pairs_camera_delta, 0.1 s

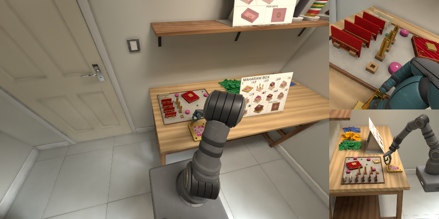R 199 71 751, -39 74 55, -19 -65 73, 3, tips 13 29 104, 13 50 105, 5 38 53. Base. Camera 681, 0 -67 -75

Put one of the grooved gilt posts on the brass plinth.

position x=-6 y=+10 z=-4 rotation rx=+6.8 ry=+3.6 rz=-3.2 grip=-2 thumb thumb_x=+0 thumb_y=+7 thumb_z=-2 index index_x=+1 index_y=-7 index_z=-2 middle middle_x=+0 middle_y=+0 middle_z=+0 | base forward=+0 left=+0 turn_left=+0.0
